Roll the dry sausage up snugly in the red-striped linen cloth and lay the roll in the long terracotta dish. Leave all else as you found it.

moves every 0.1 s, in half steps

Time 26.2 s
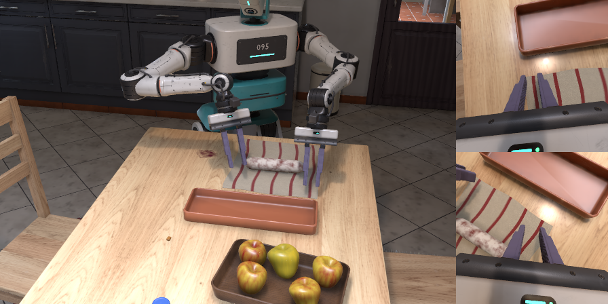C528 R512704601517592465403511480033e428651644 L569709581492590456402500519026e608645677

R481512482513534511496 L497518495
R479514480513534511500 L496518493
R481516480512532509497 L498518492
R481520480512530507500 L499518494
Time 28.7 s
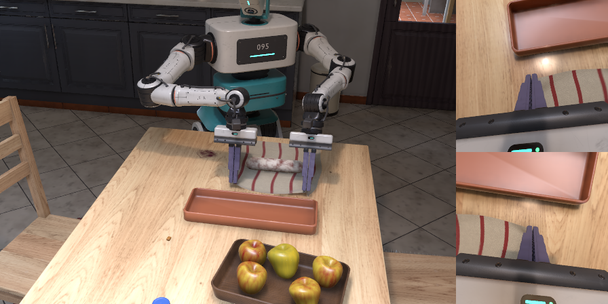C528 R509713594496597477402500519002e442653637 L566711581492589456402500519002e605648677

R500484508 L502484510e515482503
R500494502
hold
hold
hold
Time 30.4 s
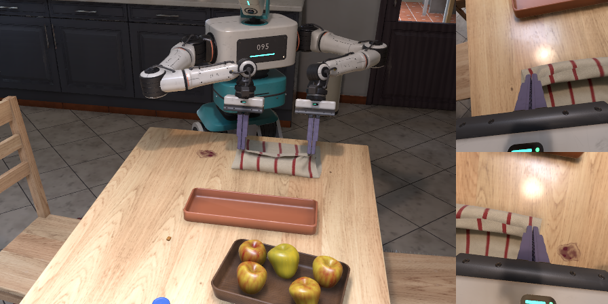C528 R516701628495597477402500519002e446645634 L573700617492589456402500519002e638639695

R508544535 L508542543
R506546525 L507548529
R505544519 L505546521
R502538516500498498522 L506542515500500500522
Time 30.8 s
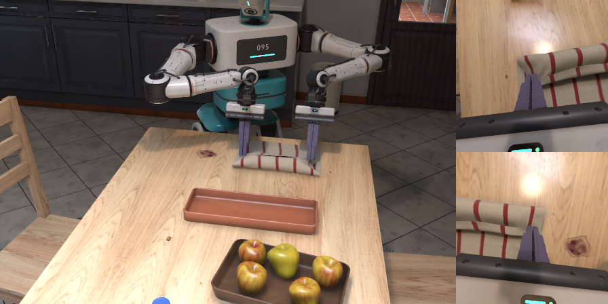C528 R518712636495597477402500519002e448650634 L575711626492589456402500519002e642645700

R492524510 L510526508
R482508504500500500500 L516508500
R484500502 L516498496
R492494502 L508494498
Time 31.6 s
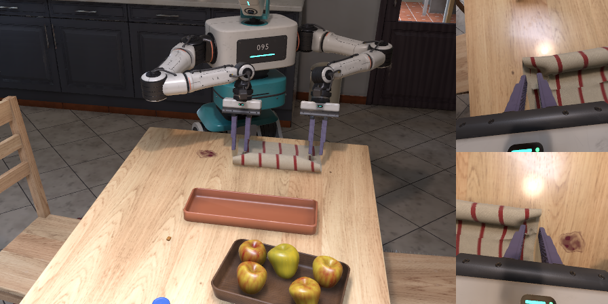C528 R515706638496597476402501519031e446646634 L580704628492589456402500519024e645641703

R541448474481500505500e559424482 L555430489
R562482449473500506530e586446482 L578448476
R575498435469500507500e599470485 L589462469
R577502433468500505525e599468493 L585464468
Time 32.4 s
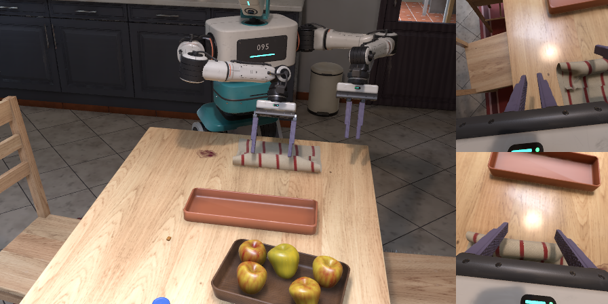C528 R541701615488583446402499520110e478631630 L607687620491590456402500519024e651634713

R515508478500498498500 L500500500
hold
hold
hold
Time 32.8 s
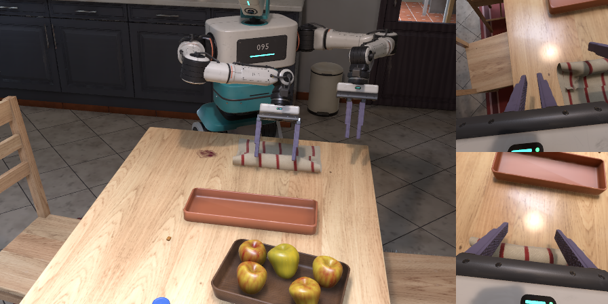C528 R543702612489583446402500519110e479632630 L607687620492589456402500519024e651634713

R500516498
R499532494
R499544494
R499550496
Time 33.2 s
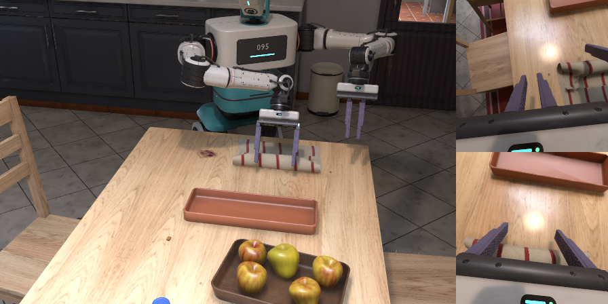C528 R542708611490583446402500519110e479635630 L607687620492589456402500519024e651634713

R500544500
R501532506502500500500
R505508523508500498500
R508486543514500497500e502488500 Le500500502
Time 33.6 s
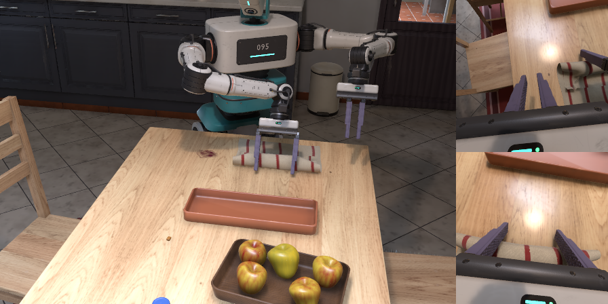C528 R543715613490585448402500519110e480639630 L607687620492589456402500519024e651634713

R509472557519500495500
R513468565524500496500
R513468565524500496500
R513472567523500495500
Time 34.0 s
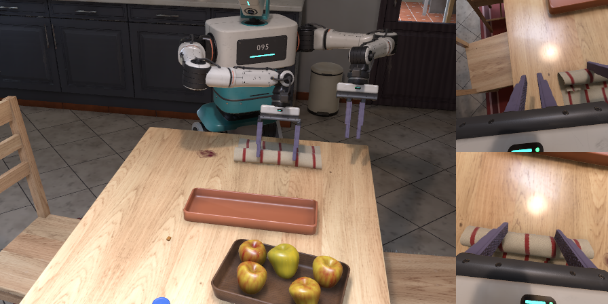C528 R546708626493592462402500519110e480636630 L607687620492589456402500519024e651634713

R512484569523500495500
R512496567522500497500
R512506559520500497500e508506500
R509510549516500498500
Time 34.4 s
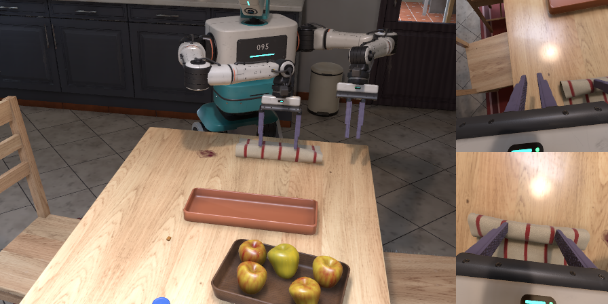C528 R548705639496597475402501519110e481637630 L607687620492589456402500519024e651634713

R508510545514500499500
R508508541512500499500
R503490520
R499470494500500502500
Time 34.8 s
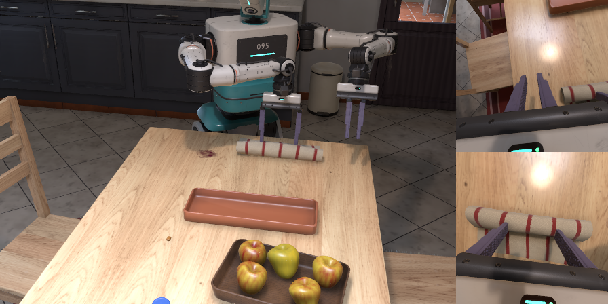C528 R550705648497599484402500519110e482638630 L607687620492590456402500519024e651634713

R495470468486500503500
R491484453476500504500
R489498443471500507500
R488506439471500507500
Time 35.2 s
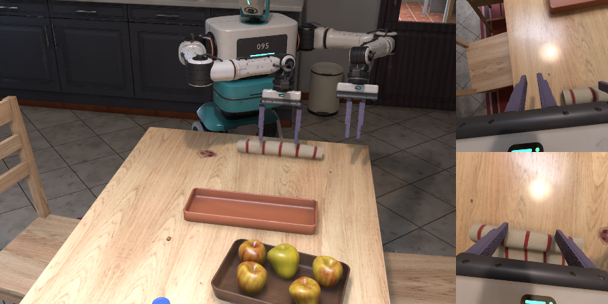C528 R548701639494595470402500519110e483634631 L607687620492589456402500519024e651634713

R490508449476500504500
R493506463484500502500
R497504478492500502500
hold
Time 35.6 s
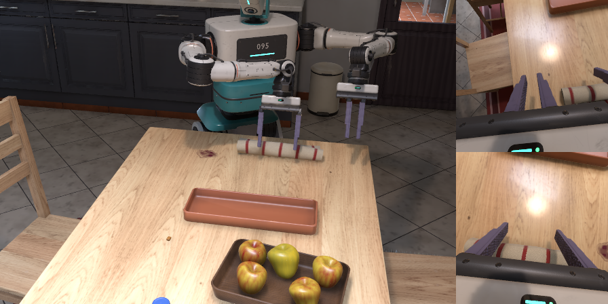C528 R546703631492590458402500519110e483633631 L607687620492589456402500519024e651634713

hold
hold
hold
R501514504e504502501
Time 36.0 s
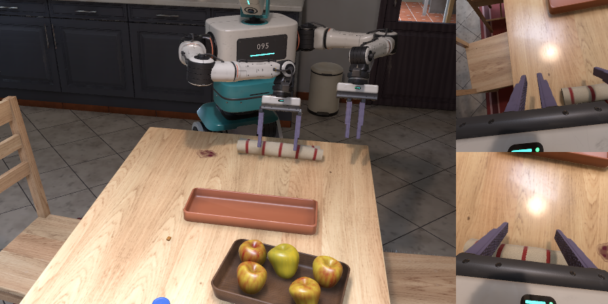C528 R546703630492590458402500519110e483633631 L607687620492589456402500519024e651634713

R502530508e506508501
R503542512
R503550514
R502546510
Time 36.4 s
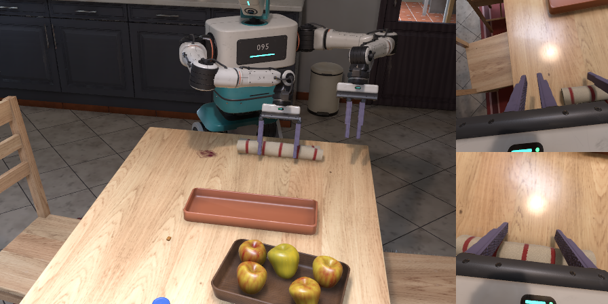C528 R547712633492590458402500519110e485637631 L607687620492589456402500519024e651634713

R502532508
R503508522508500498500
R507486537516500496500
R510472551523500495500
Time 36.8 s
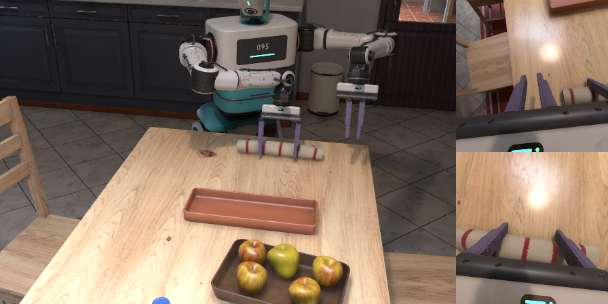C528 R548713639493593465402500519110e486640631 L607687620492589456402500519024e651634713

R512466559530500495500
R511468565532500495500e491494498 Le500500500
R511474565532500495500e494498499 Le500498500
R512486561528500496500
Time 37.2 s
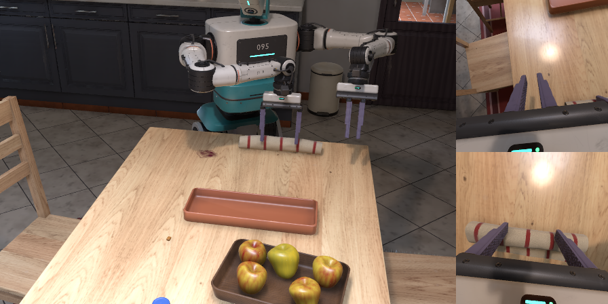C528 R551706653498599487402500519110e484639631 L607687620492589456402500519024e651634713

R510498553522500497500
R509504547518500498500
R508502541516500498497
R504490526510500498500
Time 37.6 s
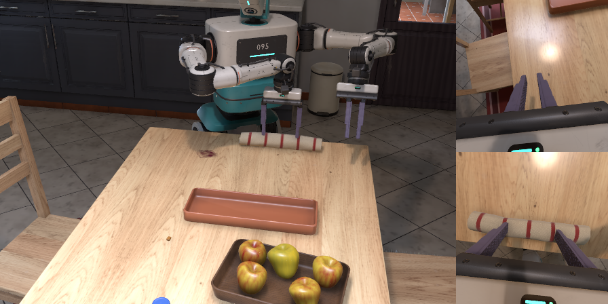C528 R552705662500600500402501519110e484641631 L607687620492589456402500519024e651634713

R502476508501500496493
R500478500497500488500
R500490498497500480500
R501498498497500480493
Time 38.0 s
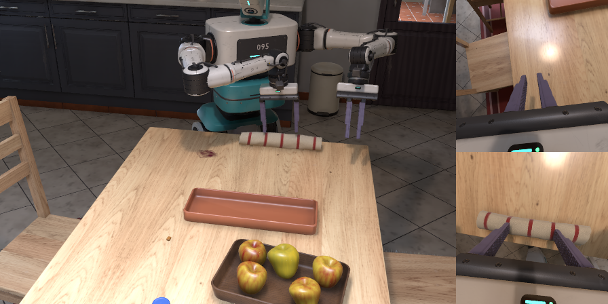C528 R552702663511599498402512519096e480641630 L607687620492589456402500519024e651634713

R502500500496496484500
R502502501494478493493
R500502500492456500500
R500500500488430503496
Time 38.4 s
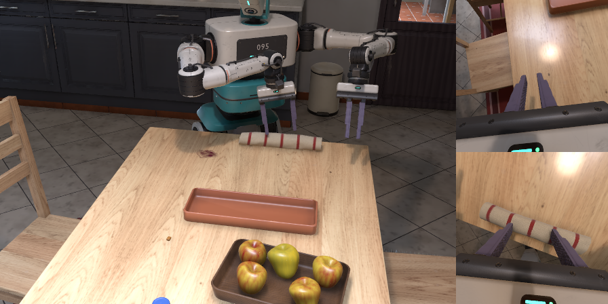C528 R553702663517599497402516494085e476642630 L607687620492589456402500519024e651634713

R500500500484408504500e498486499
R500500500484400504500
R500500500482400504500
R500500500482398504500
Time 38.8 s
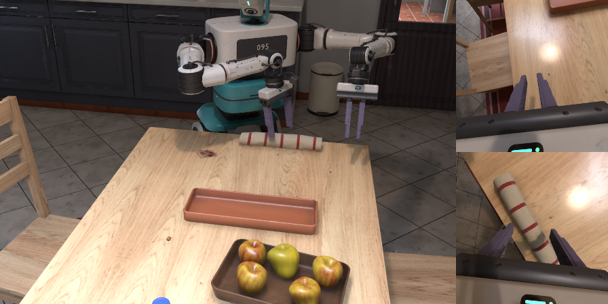C528 R553702663517599497433509427085e476640630 L607687620492589456402500519024e651634713

R500500500484402504500
R500500500486420503500
R500500500490442502500
R500500500494470501500
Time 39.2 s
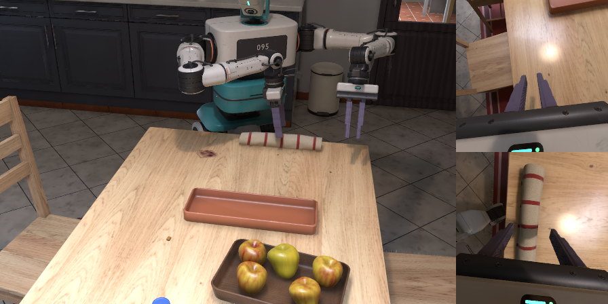C528 R553702663517599497480501402085e476639630 L607687620492589456402500519024e651634713

hold
hold
R501514504500498500500
R504530507500496500497
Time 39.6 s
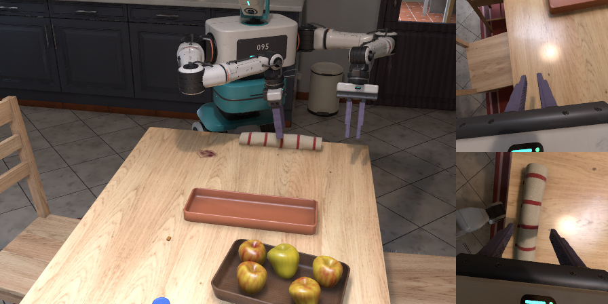C528 R553704663517599497482500402085e476640630 L607687620492589456402500519024e651634713

R504540507
R503544505e504518501
R500540502
R500532500500500500495
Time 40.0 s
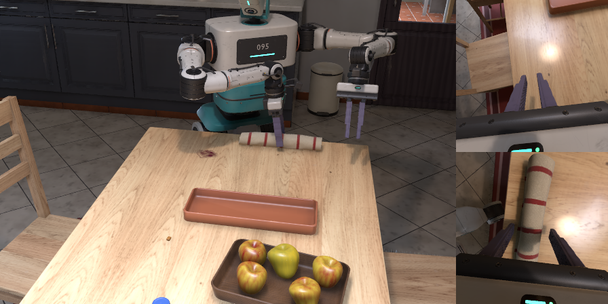C528 R553713664516599497483500401080e477644630 L607687620492589456402500519024e651634713

R500518500
hold
hold
R498500500500500500462
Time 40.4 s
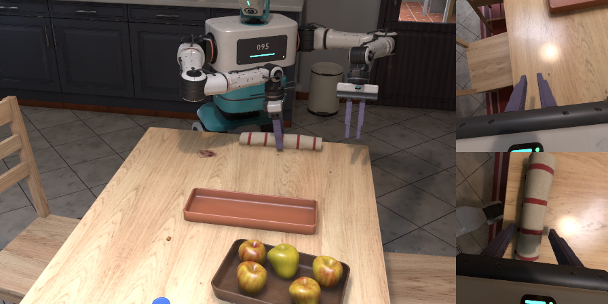C528 R553714664516599497483500401070e477646630 L607687620492589456402500519024e651634713

hold
R500500500
hold
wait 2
R499476494
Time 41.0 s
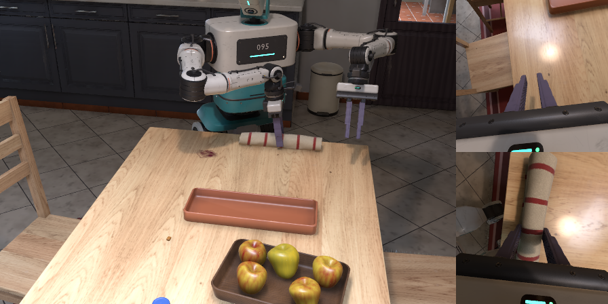C528 R553714664516599497483500401048e477646630 L607687620492589456402500519024e651634713

R497450488
R496430484
R493418479
R487422460498500500500
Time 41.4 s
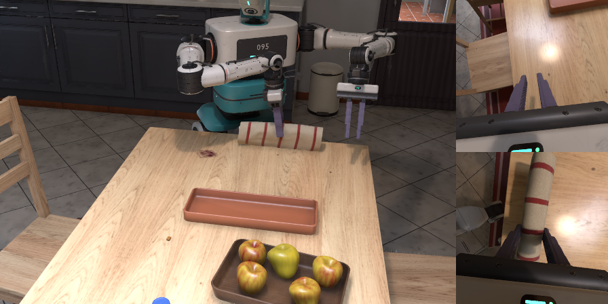C528 R552700661516599497483500401048e474638630 L607687620492589456402500519024e651634713

R480436439496500501500
R475456420494500499500
R472474406492500500500e448486504
R468488399492500502500e450490506
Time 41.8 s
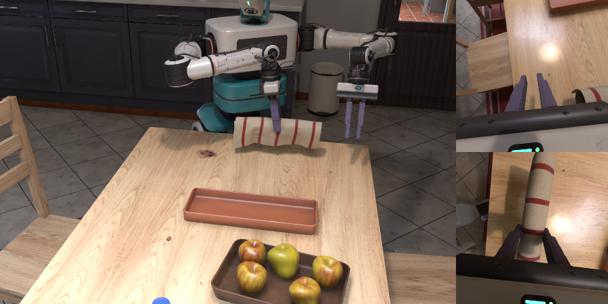C528 R547690644516598493483496402048e464634630 L607687620492589456402500519024e651634713

R467496395490502502500
R467498395490502502500
R467500395490500502500
R467500395490500502500
